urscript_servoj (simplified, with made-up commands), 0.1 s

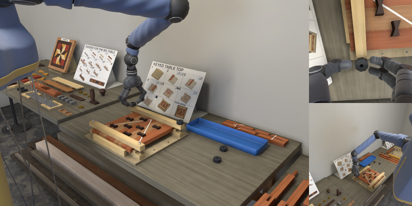R joints 76 53 -108 103 -64 -15 -9, 659 -360 91, 0 -1 -100, -84 55 -1, 43, tips 0 -34 158, 15 32 160, -15 32 160. Torso joints 900. Base. Camera -776 -992 724, 88 31 -37, 32 -95 -2
servoj([1.3286, 0.9172, -1.8824, 1.7921, -1.1095, -0.2624, -0.1527])
rq_move(184)
set_thumb([0.000, -0.034, 0.158])
set_index([0.015, 0.032, 0.160])
set_middle([-0.015, 0.032, 0.160])
set_torso([0.900])
set_base([0.000, 0.000, 0.0000])

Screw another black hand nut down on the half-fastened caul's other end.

servoj([1.3643, 0.9097, -1.9344, 1.7961, -1.0815, -0.2485, -0.5257])
rq_move(183)
